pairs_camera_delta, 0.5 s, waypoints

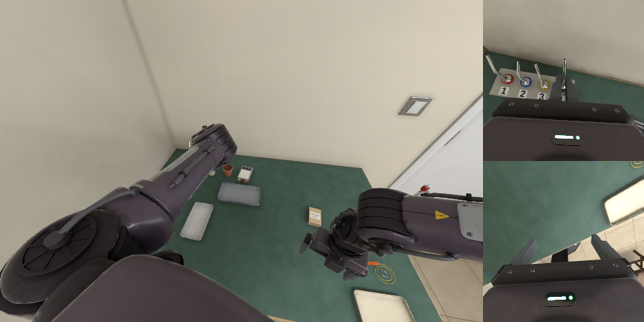R 233 285 457, 0 73 68, 84 37 -40, 110. L -178 -79 963, 0 1 100, 100 0 0, 7. Base. Head 33 43. Camera 712, 0 -73 -68

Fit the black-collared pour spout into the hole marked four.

R: position x=+0 y=+0 z=+0 rotation rx=+0.0 ry=+0.0 rz=+0.0 | L: position x=-1 y=+9 z=+9 grip=-7 | base forward=+0 left=+0 turn_left=+0.0 | head pan=+0.1 tilt=+0.2
